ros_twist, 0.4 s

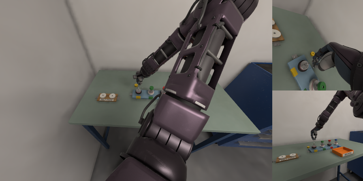R 292 -488 967, 0 0 -100, 76 -65 0, 7, tips 12 28 104, 21 46 106, 5 48 105, -8 34 52, -18 33 47. Base. Head -61 46. Camera 88 -73 1371, 34 -61 -72, -88 -48 0

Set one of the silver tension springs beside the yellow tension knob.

twist: {linear: {x: 0.022, y: -0.132, z: -0.031}, angular: {x: 0.00, y: 0.00, z: 0.00}}
gripper: {position: 0.000}
thumb: {thumb_x: 0.000, thumb_y: 0.000, thumb_z: 0.000}
index: {index_x: 0.000, index_y: 0.000, index_z: 0.000}
middle: {middle_x: 0.000, middle_y: 0.000, middle_z: 0.000}
ring: {ring_x: 0.000, ring_y: 0.000, ring_z: 0.000}
little: {little_x: 0.000, little_y: 0.000, little_z: 0.000}
cmd_vel: {linear: {x: 0.000, y: 0.000}, angular: {z: 0.000}}
head: {pan: 0.00, tilt: 0.00}
